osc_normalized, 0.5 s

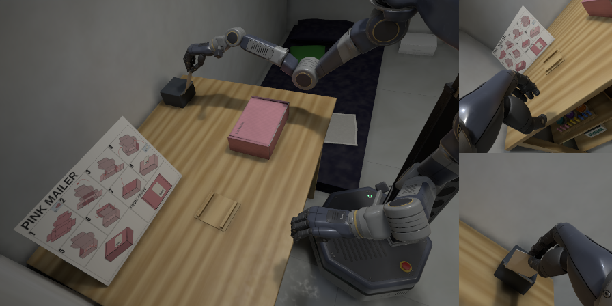R 697 -518 963, 50 -5 -86, 81 -33 49, 0, tips 15 41 123, 21 51 126, 4 53 124, -12 47 121, -28 49 110. L 417 239 906, 34 0 -94, -81 50 -30, 40, tips 15 -20 124, 21 -74 125, 4 -75 125, -12 -75 121, -27 -77 109. Base. Camera 560 535 1613, 3 -65 -76, -98 11 -14

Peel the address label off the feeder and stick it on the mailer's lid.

[-0.173, 0.614, 0.110, 0.086, 0.115, 0.120, 1.00, 0.000, 0.000, 0.000, 0.000, 0.000, 0.000, 0.000, 0.000, 0.000, 0.000, 0.000, 0.000, 0.000, 0.000, 0.000, 0.000, 0.000, 0.000, 0.000, 0.000, 0.000, 0.17, 0.000, 0.000, 0.000, 0.000, 0.000, 0.000, 0.000, 0.000, 0.000, 0.000, 0.000, 0.000, 0.000, 0.000, 0.000, 0.000, 0.000, 0.000]
